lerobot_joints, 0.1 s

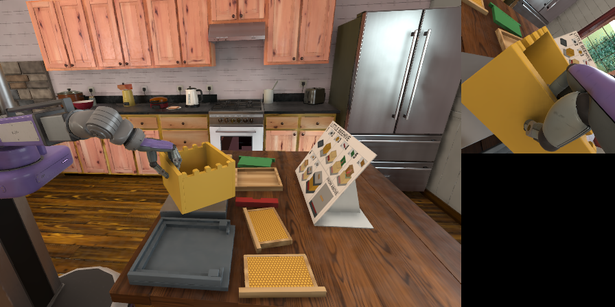R joints 31 98 96 38 -67 -71, 676 -244 182, 25 -8 -96, 84 51 18, 8, tips 16 33 122, 21 56 121, 5 55 122, -12 55 119, -27 58 108. Torso joints 696. Base. Camera 805 -903 494, 8 93 -37, 99 -10 -3
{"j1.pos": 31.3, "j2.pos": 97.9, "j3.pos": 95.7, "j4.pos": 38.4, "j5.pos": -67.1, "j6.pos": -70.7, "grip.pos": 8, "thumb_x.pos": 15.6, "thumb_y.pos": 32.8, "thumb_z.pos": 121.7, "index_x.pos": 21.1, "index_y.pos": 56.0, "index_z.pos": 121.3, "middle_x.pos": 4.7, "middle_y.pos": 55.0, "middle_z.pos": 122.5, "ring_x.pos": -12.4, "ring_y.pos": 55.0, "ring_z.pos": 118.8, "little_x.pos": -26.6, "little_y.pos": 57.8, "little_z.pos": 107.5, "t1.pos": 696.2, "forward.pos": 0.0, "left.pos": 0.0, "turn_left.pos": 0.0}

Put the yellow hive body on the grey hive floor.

{"j1.pos": 34.0, "j2.pos": 96.9, "j3.pos": 77.4, "j4.pos": 35.7, "j5.pos": -60.6, "j6.pos": -66.0, "grip.pos": 0, "thumb_x.pos": 17.1, "thumb_y.pos": 53.5, "thumb_z.pos": 112.9, "index_x.pos": 20.1, "index_y.pos": 44.9, "index_z.pos": 117.5, "middle_x.pos": 4.4, "middle_y.pos": 49.8, "middle_z.pos": 119.8, "ring_x.pos": -12.6, "ring_y.pos": 54.2, "ring_z.pos": 118.3, "little_x.pos": -26.5, "little_y.pos": 57.1, "little_z.pos": 107.6, "t1.pos": 696.2, "forward.pos": 0.1, "left.pos": -0.1, "turn_left.pos": 0.0}
